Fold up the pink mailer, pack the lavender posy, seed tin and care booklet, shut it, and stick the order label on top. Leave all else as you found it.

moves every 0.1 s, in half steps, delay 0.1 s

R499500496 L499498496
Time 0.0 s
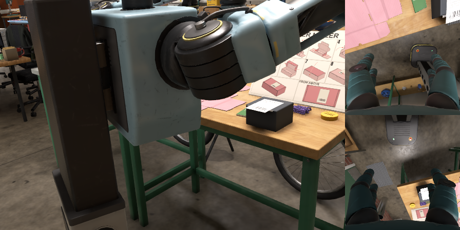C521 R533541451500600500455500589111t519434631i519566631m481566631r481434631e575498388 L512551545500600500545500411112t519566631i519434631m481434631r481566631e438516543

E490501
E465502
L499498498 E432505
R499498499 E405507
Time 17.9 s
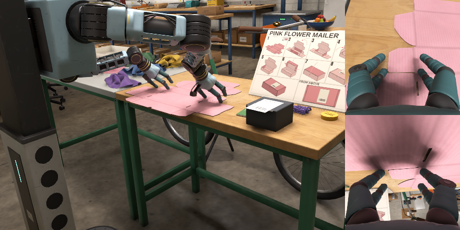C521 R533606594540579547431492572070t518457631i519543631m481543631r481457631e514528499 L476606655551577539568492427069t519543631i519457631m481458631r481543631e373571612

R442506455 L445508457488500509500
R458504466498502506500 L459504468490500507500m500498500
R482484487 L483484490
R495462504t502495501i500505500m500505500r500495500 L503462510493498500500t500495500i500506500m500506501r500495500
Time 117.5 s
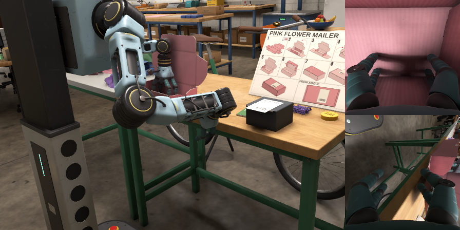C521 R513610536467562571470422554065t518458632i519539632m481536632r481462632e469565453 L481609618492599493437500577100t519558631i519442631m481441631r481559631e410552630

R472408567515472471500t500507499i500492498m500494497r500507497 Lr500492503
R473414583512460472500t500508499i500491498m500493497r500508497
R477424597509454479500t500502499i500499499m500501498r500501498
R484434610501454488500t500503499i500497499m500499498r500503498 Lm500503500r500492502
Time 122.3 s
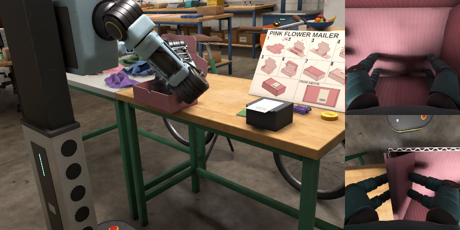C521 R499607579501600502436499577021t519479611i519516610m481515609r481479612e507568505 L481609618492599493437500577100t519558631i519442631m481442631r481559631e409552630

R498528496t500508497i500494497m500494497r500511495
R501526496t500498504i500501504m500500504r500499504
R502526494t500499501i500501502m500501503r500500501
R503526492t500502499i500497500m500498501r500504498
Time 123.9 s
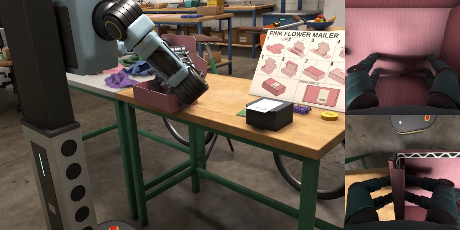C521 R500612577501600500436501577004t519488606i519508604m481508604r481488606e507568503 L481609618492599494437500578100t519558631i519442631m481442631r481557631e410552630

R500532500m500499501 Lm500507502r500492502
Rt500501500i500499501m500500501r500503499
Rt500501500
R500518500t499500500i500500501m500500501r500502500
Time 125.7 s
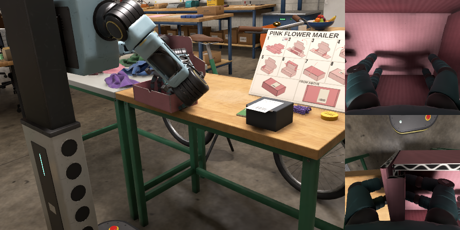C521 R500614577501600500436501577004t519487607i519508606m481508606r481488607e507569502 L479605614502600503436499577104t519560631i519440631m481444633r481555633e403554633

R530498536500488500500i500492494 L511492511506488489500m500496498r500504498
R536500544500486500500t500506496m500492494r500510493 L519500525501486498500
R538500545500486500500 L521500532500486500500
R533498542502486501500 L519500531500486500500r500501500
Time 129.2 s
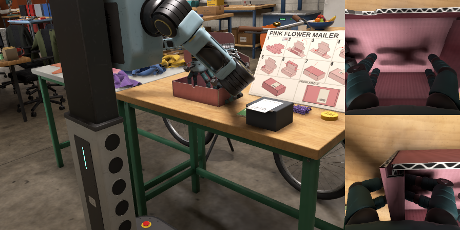C521 R548614587500600500431500573004t519488607i519508607m481508607r481488607e543566510 L524603620509599508431500573104t519560631i519440631m481440631r481560631e446553638

R498498499t500501499i500498498m500498498r500503498
Rt500499500i500501500m500501500r500499500
Rt500497500i500503500m500503500r500497500
Rt500495500i500505500m500505500r500495500
Rt500493500i500511500m500510500r500493500
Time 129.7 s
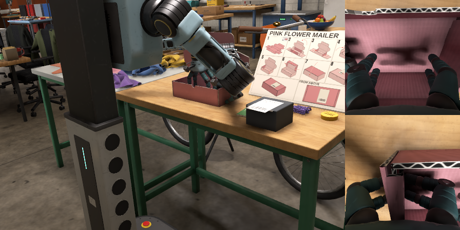C521 R548614587500600500431500573010t519484608i519511607m481511607r481485608e543566511 L524603620509599508431500573104t519560631i519440631m481440631r481560631e446553638

Rt500495501i500509501m500509501r500494501
Rt500498501r500497501
R498498499
R498484499i500501501m500501501
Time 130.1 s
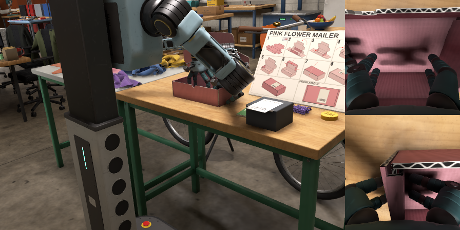C521 R548614587500600500431500573023t519480609i519519608m481520608r481480609e543566511 L524603620509599508431500573104t519560631i519440631m481440631r481560631e446553638

R498466499i500501501
R498434499503500495500
R498406496507498493500
R499388492510498490500e539462490
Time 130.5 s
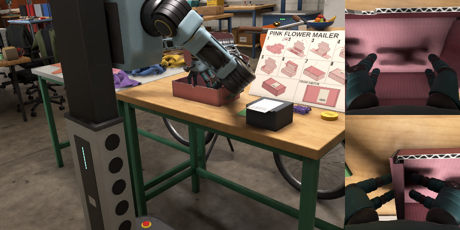C521 R548606587502600502431500573023t519480609i519520609m481520609r481480609e545564510 L524603620509599508431500573104t519560631i519440631m481440631r481560631e446553638

R504384483511498488500e555438480
R519396462511498488500e565422455
R530412443510498490500e555428436
R528442449e536450442
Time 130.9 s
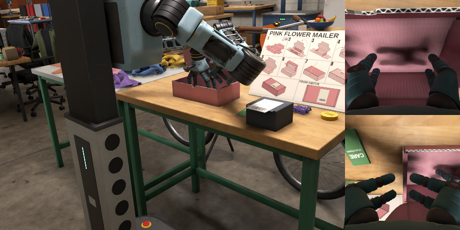C521 R550589582509599508430500572023t519480609i519520609m481520609r481480609e554554505 L524603620509599508432500573104t519560631i519440631m481440631r481560631e446553638

R516468467
hold
hold
hold
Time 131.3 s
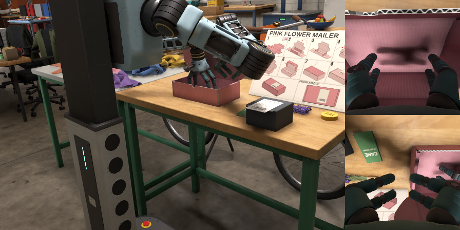C521 R552585578510599510430500572023t519480609i519520609m481520609r481480609e556551500 L524603620509599508431500573104t519560631i519440631m481440631r481560631e446553638

hold
Rt500497503i500503503m500503503r500497503
R498498499501500498500t500481514i500520514m500520514r500480514
Rt500460517i500549516m500548516r500451516
Rt500442507i500562506m500562506r500438506
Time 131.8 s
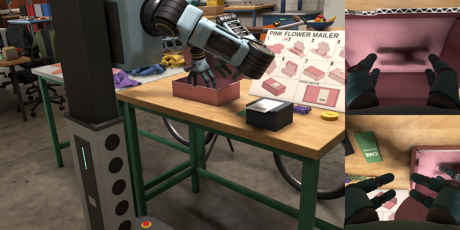C521 R553585578510599510430500572042t518470618i519529617m481529617r481471617e556551500 L524603620509599508431500573104t519560631i519440631m481440631r481560631e446553638

Rt500444491i500557492m500557492r500442492
Rm500536487
Ri500518489m500518489r500483489
Rt500494496
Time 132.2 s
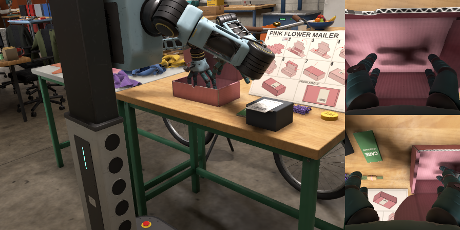C521 R553585578510599510430500572111t519410616i519590616m481590616r481409616e556551500 L524603620509599508431500573104t519560631i519440631m481440631r481560631e446553638

Rt500497497
R500496493505506506500t500513508i500487508m500487508r500513508
R504492483515520518500t500513508
R510488472522532528500t500513508i500487508m500487508
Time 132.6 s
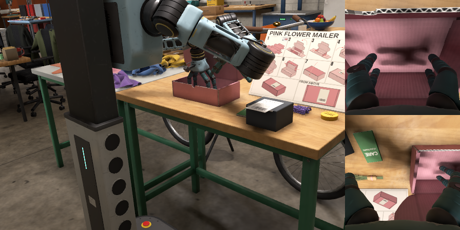C521 R553585578509599511431498573111t519413618i519589617m481588618r481411617e556551498 L524603620509599508431500573104t519560631i519440631m481440631r481560631e446553638

R514486466528540534500t500512508i500488508m500488507r500510506
R515484464527542538500t500512508i500488508m500488508r500511507
R516484463526542540500t500512507i500488507m500488507r500512507
R514484466525542542500t500512504i500487506m500489505r500513507 L501500498t500512496i500488496m500488496r500512496
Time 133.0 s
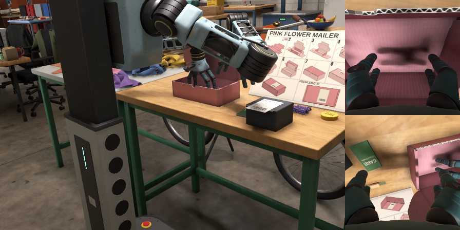C521 R555582573494597524450476583111t519428628i519574626m481573627r481424625e554549485 L524603620509599508432500573104t519560631i519440631m481440631r481560631e446553638

R515484469522542545500t500512503i500488504m500488503r500512505 L505504493501500498500t500514495i500486495m500486495r500514495
R516484474521540547500t500511501i500490502m500490502r500511503 L509506487502498497500
R518486481520538548500t500513500i500486501m500486501r500511501 L511508484t500505498
R521488488517536549500t500511500i500487500m500487500r500513500 L514508483505498496500
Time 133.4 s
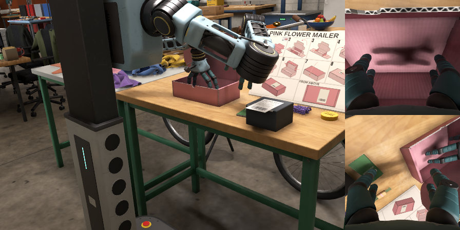C521 R557580569478589539478456587102t519442631i519561631m481560631r481438631e551546473 L526604618510599509431500573112t518573627i519427627m481428627r481572627e448553637

R523490494513536551500t500512500i500488500m500488500r500512500 L513508485r500501500
R525490503512534552500t500512500i500488500m500489500r500512500 L513508485503498495500
R526490511511532554500t500512500i500488500m500488500r500512500 L513508485503498495500
R527490517510532556500t500512500i500488500m500488500r500512500 L509510487
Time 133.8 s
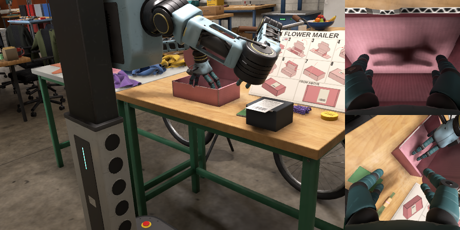C521 R561578568463577552509448585073t519457631i519547631m481546631r481452631e549548471 L528605616511599511430500572112t518574626i519426626m481426627r481574626e450554635

R528492520509530557500t500511500i500488500m500489500r500512500 L507512490
R527492521506528558500t500505500i500489500m500489500r500512500 L501518496
R526492523505524559500t500504500i500495500m500495500r500510500 L498526499
R527492524503522558500i500495500m500495500r500505500 L497532500499500502500
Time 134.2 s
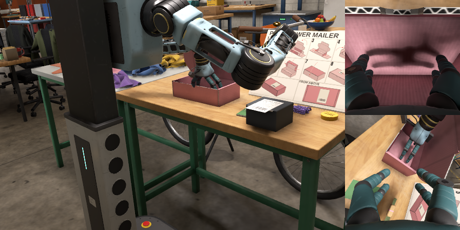C521 R565577572450561562539452579049t519468631i519534631m481534631r481465631e549553476 L530608615512598512430500572112t518574626i519426626m481426627r481574627e450555633

R527492524502520560500t500502500 L497534500494500505500
R527492524501518562500t500506499i500491499m500491499r500507499 L498528499493500507500
R527494524500516563500t500500499i500499500m500499500r500502500 L497524500
R533496530499512558500t500499500 L497524500i500501501
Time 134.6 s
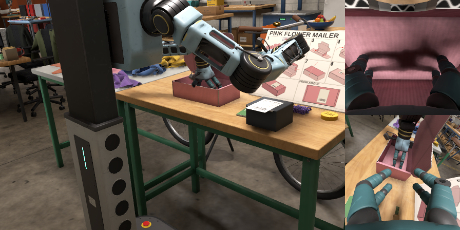C521 R570575575440542568561469573039t519472631i519528631m481528631r481471631e549556485 L530610614510599509430500571112t518576625i519425626m481426627r481574627e452555632

R540494538497510547500 Lt501497502i500501501
R549490549495506531500
R557488562494504515500r500499500 Lt501496502
R560486574493502503500 Li500502501
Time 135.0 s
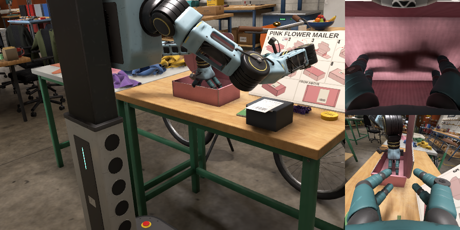C521 R576573581435526571570486570043t519470631i519530631m481530631r481471631e552556498 L530611614509599508430500571112t518576625i519425626m481426627r481574627e452555632

R557486582492502494500 Lt501495503
R534486585493502493500
R494490581 Lt501496502i500504502m500503502r500496502
R459498562498502499500 Lt501493503i500509504m500509504r500490504
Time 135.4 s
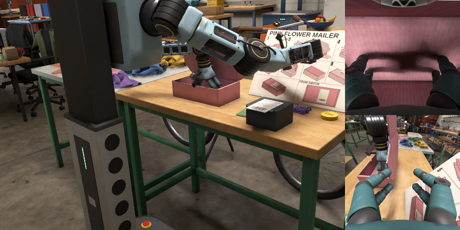C521 R584571594435529570570488570044t519470631i519530631m481530631r481470631e556549514 L530611614509599508430500572112t518576625i519425626m481426627r481574627e452555632

R434504525505500503500 Lr500491504
R428508488513500506500e472558432 Lt500494503i500508504m500506502r500494502
R422510465518498505500 Lt500493503i500509504m500505502r500494502
R424510466521498505500 Li500510504m500506502r500493502
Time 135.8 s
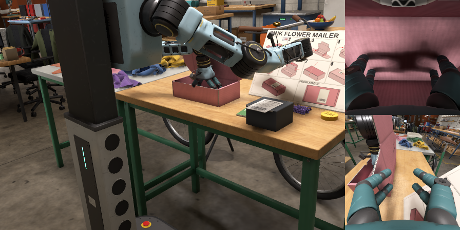C521 R575572598435526571571487569043t519470631i519530631m481530631r481470631e552557507 L530611614509599508430500572112t518576625i519426626m481431629r481570628e452555632

R425510482518498505500 Lt501492504i500511505m500507503r500493503
R434506507509498509500 Lt501493504i500509505m500504502r500496502
R441504532498498513500 Lt501494504i500507504m500501501r500498501
R447500551490498515500t500496501 Lt500495503i500505503m500499500r500499500
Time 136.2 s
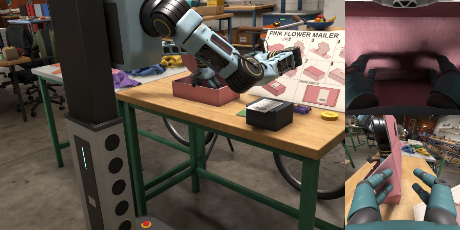C521 R564573595434518572571484569040t518474630i519530631m481530631r481471631e547563500 L530610614509599508430501572112t518576625i519426626m481432629r481569629e452555632

R455496564487500515500t500495501 Li500504502m500498499r500501500
R469496569483500517500 Lt500496502i500503502m500497499r500501500
R488498570477502523500 Li500502502r500502500
R500498559477502523500i500495500m500495500r500505500 Lm500497499r500502499
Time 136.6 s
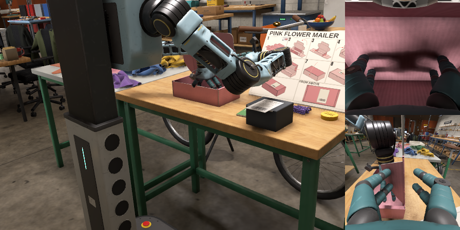C521 R557573604431517570571496570045t518468631i519530631m481530631r481470631e547563508 L530610614509599508430500571112t518576625i519426626m481430629r481570628e452555632

R504500539 Lm500498499
Ri500495500m500495500r500505500 Lt501497502i500502501r500502499
R500500507i500495500m500494500r500499500
Ri500495500m500494500 Lm500499499
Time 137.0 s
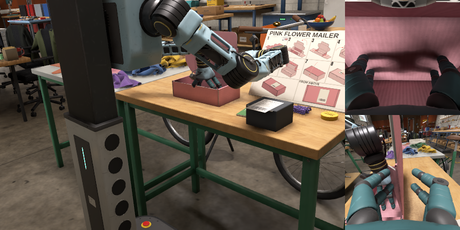C521 R558573610430517569571508570041t518468631i519526631m481526631r481473631e548561513 L530610614509599508430500571112t518576625i519425626m481428628r481572628e452555632

Ri500495500m500494500
Ri500495500m500494500
Ri500495500m500494500
Ri500495500m500494500
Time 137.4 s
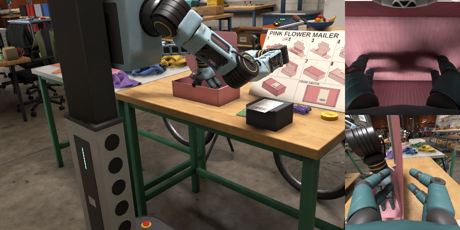C521 R558573610430517570571508570036t518468631i519520631m481519631r481471631e548561513 L530611614509599508430500571112t518576625i519425626m481427627r481573627e452555632

Ri500495500m500494500
Ri500495500m500494500
Ri500495500m500494500
Ri500495500m500494500
